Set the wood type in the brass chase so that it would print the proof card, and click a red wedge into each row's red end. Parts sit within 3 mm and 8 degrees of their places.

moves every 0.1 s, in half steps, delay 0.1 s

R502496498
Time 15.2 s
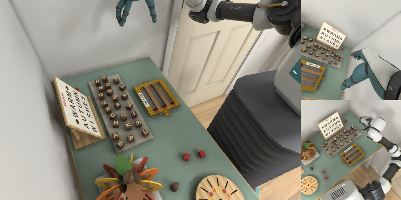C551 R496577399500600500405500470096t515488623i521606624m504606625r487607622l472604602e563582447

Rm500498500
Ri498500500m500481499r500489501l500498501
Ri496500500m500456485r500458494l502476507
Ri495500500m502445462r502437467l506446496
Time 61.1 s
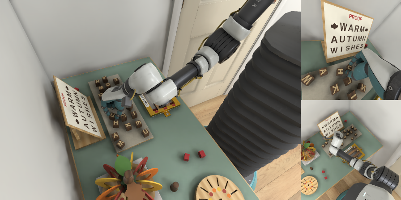C551 R476639344494598484406500533008t515531625i515563626m507544574r490540566l479539560e571588388

Rt501509497i501492497m500500498r500500497l500500498
R502490500t501513496i501489496m500500497
R502478500m500500497r500500497l501500497
R502466500t501513496i502488496m500500497r500500497l501501497
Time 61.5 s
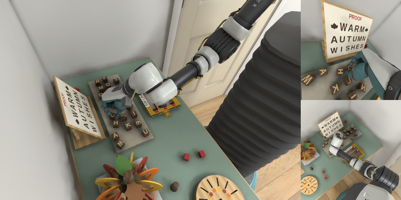C551 R476639344494598483406500533006t515532624i515562625m507544572r490540564l479539558e571588388

R502458500m500500497r500500497
R507460505500492500500m500500497r500500497l500500498
R517470511500476500500m500500497r500500497l500500498
R527482523500456500500
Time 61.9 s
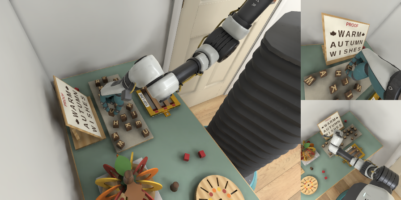C551 R477632344494598483405500531006t515532624i515562625m507544569r490540561l479540555e570587390

R535490532500440500500m500500497r500501497l500501498
R542494534500430500500
R544496534500428500500m500500497l500501498
R544496534500426498500
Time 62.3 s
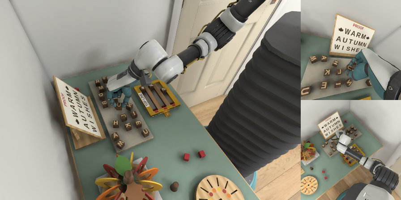C551 R483630350501599483400500492006t515532624i515562625m507544566r490541558l479540553e572587409

R544496534500426498500m500501498r500501499l500501499
R544496534498426498500
R544498534498426498500
R541496532500426500500r499501499
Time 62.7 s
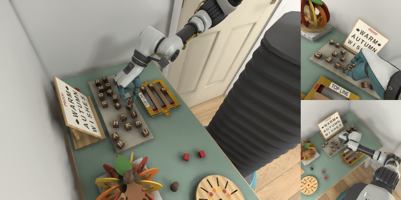C551 R493630357510599486418500442006t515532624i515562625m507545563r490542557l478541551e568576432

R541496532500428500500
R541496532500428498500
R542498534500426498500
R542496534500426498500
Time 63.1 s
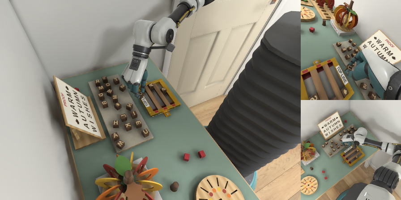C551 R502630365516599493458500409006t515532624i515562625m507545563r490542556l478542551e559561444

R544496534500426498500
R543498532500426498500
R541500530500428500500
R536506527500438498500
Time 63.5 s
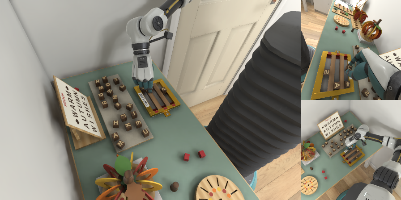C551 R511630372517598502511500401006t515532624i515562625m507545563r490542556l478542551e554555444

R529514521500454498500
R519516512500472498500
R507512505502486500500
R502504500
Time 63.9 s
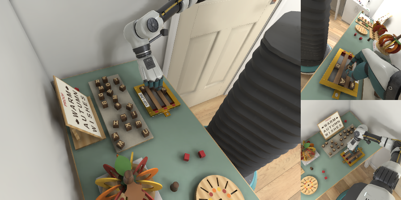C551 R517633377516598507544499410006t515532624i515562625m507545563r490542556l478542551e555560441

hold
hold
R500498500
hold
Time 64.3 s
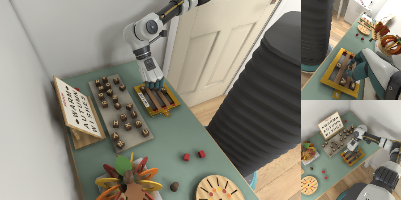C551 R517634377516598508546500411006t515532624i515562625m507545563r490542556l478542551e555561440

hold
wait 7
R500498498498500500500
R498498498496500499500
R496500499495500497500
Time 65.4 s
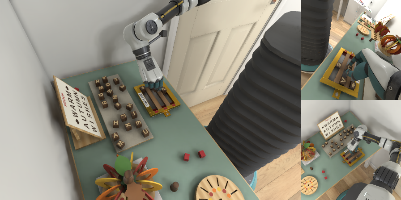C551 R517634377516598507546499411006t515532624i515562625m507545563r490542556l478542551e555561440

R498502500
R500504498
R502506498
R502508498
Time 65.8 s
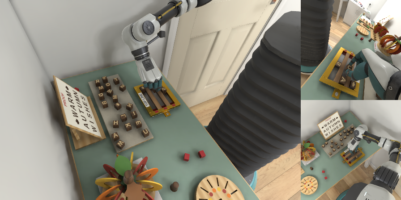C551 R516635377517598505546497411006t515532624i515562625m507545563r490542556l478542551e555562439

R502510500
R502510500
R502510500
R502508498
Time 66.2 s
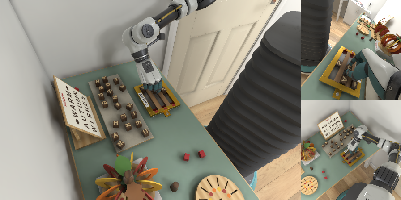C551 R516638378517598505546497411006t515532624i515562625m507545563r490542556l478542551e556564437

R502508498
R502508498
R502506498
R500502500
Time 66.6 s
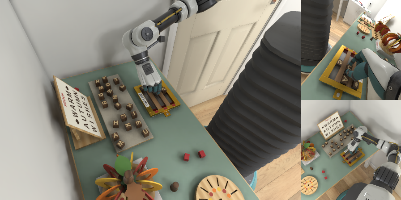C551 R516640377517598505546497411006t515532624i515562625m507545563r490542556l478542551e556566435

hold
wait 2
R502498498t501506498i501494498
Rt501500500i500499500
Rt500498500i500502500
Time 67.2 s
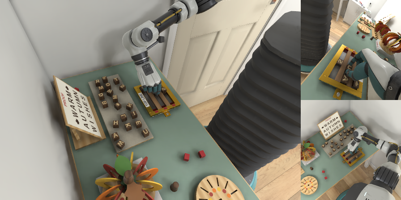C551 R516640378517598505546497411007t515532624i515562625m507545563r490542556l478542551e557567435

R502498500t500496500i500504500
Ri500504500
Rt500497500m500500501r500500501
Rm500499505r500500503l501498502
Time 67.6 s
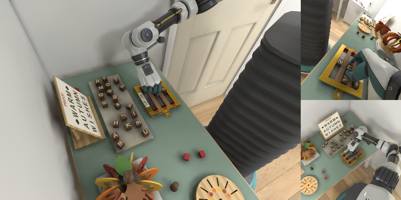C551 R516641378517598505546497411012t516528624i515566625m507545563r490542556l478542551e557567435

Rm500500506r500499504l501497503
R502496498m499500506r500498507l500498505
R502486498m499500502l500499504
R501472496m500500502r500500504
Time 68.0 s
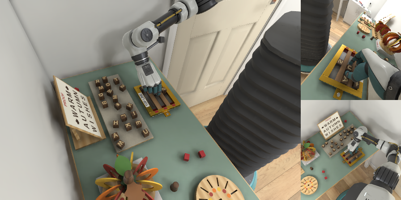C551 R516641378517598505546497411014t516527624i515567625m507545569r490541560l479539554e557567435

R486462480501506504500m500500502r500500502l501500502
R467458458504512507500r500500502l501500502
R443466432502518510500m500500502
R426480409498522511500m500500502l500500502
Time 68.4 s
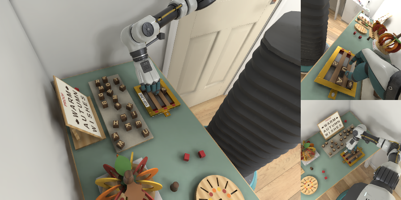C551 R513634374515599506542499409014t516527624i515567625m506544571r490540565l479539558e555564435

R418490400496526511500
R416496399497526513500m500500502
R416498399497526513500
R421498402499526513500m500499501
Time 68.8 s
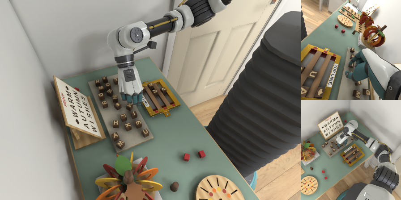C551 R496632354508600502526500403014t516527624i515567625m506544573r490540566l478539560e551573415

R437498421499522513500
R456498444500516510500
R476502470
R492502489
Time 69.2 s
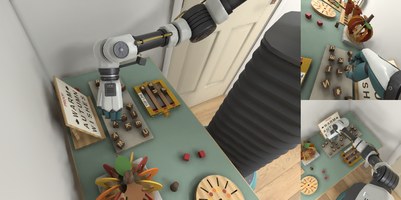C551 R482632337502600500510500401014t516527624i515567625m506543574r490540566l478539560e547573394

R500502500
R504500501498500502500
R504498499
hold
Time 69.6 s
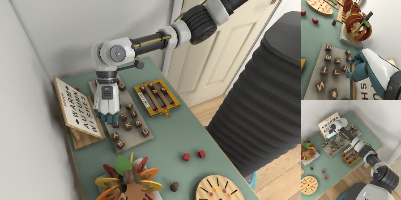C551 R480633336500600500509500400014t516527624i515567625m506543574r490540566l478539560e546572391

hold
R504506499
R504514499
R502520500
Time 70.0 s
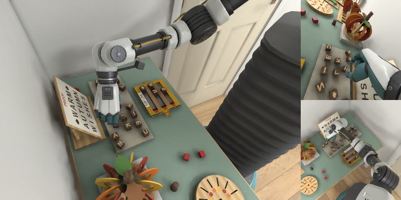C551 R480634336500600500509500400014t516527624i515567625m506543574r490540566l478539560e547572391

R502520502
R502514502
R502506500
R502500500
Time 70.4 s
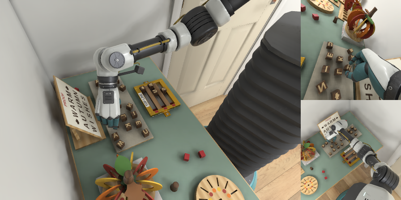C551 R480639336500600500509500400014t516527624i515567625m506543574r490540566l478539560e546572389

hold
hold
hold
Rt500505500i500495500
R504498499
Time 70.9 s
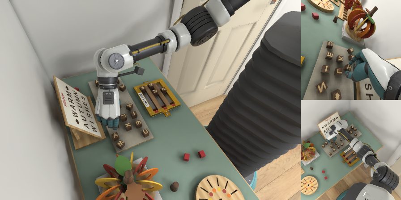C551 R480639336500600500509500400014t516527624i515567625m506543574r490540566l478539560e546572389

Rt499505500i500495500
Rt499504500i500495500
Rt500502499i500497499
Rt501507498i501493498m500500498r500500499l501501498
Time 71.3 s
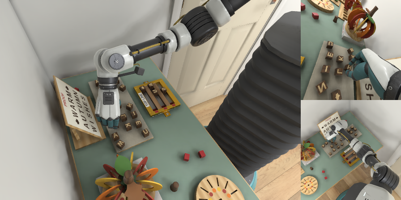C551 R480639335500600500509500400007t515531625i515562626m506543574r490540566l478539560e546572389

Rt502512496i502489496m500500497r500500497
R502490502i502489496m500500497l501500497
R502478502t501512496i502488496m500500497r500500497l501500497
R502466502t501512497m500500497r500500497
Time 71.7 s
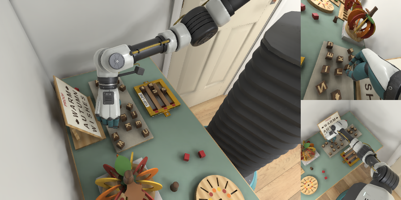C551 R480639336500600500509500400006t516532624i516561625m507543571r490540563l479539557e546572389

R502456500m500500497l500500498
R512460510502508500500m500500497r500500497l500500498
R532468526502522500500
R554482546500536500500m500500497r500501497l500501498
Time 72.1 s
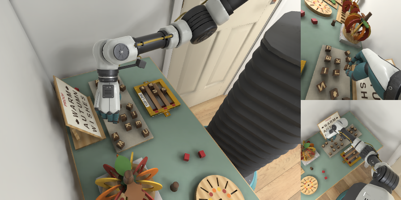C551 R481631337500600500505500400006t516532624i516561625m507544568r490540560l479539554e547573393

R569490557500546500500
R578496562500552500500m500500497r500501498l500501498
R583498565500558500500
R588498570500562500500
